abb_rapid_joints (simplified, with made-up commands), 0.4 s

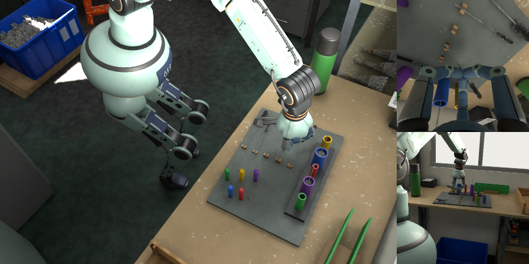R joints 30 46 70 15 56 -114, 527 -287 65, 6 10 -99, 24 96 12, 0, tips 0 -7 132, 7 4 132, -7 4 132. Torso joints 203. Base. Camera 498 -890 905, -23 55 -80, 96 28 -8
MoveAbsJ [30.3,45.6,70.2,14.6,56.2,-114.3], v10, fine, tool0;
g_MoveTo 0.0;
Set_thumb [0.0,-7.4,132.3];
Set_index [7.3,3.9,132.1];
Set_middle [-7.2,4.0,132.5];
Set_torso [203.5];
Set_base [0.0,0.0,0.0];

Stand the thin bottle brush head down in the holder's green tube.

MoveAbsJ [37.9,43.2,75.5,32.1,58.8,-93.7], v200, fine, tool0;
Set_thumb [0.0,-5.2,130.9];
Set_index [3.7,1.8,129.6];
Set_middle [-3.1,1.4,129.3];
Set_base [0.1,0.1,0.0];
